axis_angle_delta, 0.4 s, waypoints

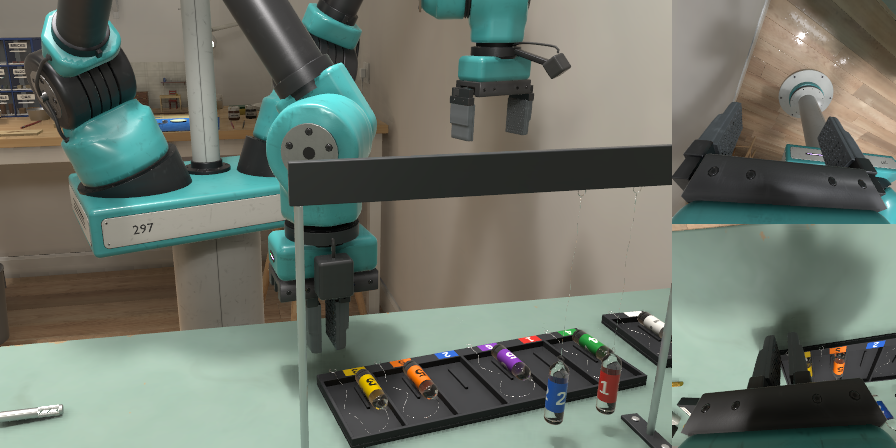R 622 -84 39, -1 0 -100, 20 98 0, 13. L 420 299 182, 0 0 -100, 0 -100 0, 94. Camera 1114 -333 329, -84 45 -31, 47 88 -1

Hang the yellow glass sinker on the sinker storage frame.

right position: 0.0 -0.1 -0.1; rotation: 0.00 0.00 1.00 1.0
